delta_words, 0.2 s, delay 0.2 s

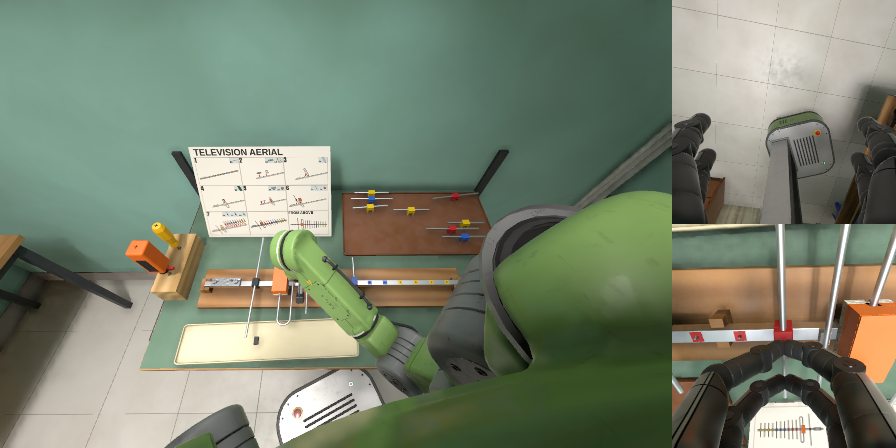R -82 690 312, -1 97 25, -100 0 -1, 0, tips 18 -5 146, 18 5 146, -18 5 146, -18 -5 146. L -485 633 -309, 0 100 0, -15 0 99, 126, tips 18 74 147, 18 -74 147, -18 -74 147, -18 74 147. Base. Head -25 55. Camera 768, 0 82 57, 100 0 0

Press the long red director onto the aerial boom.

R left 1 down 1 away 1 tipaway 0t500517492i500476487m500477487r500523486 L left 2 away 2 tipaway 0 B500500500
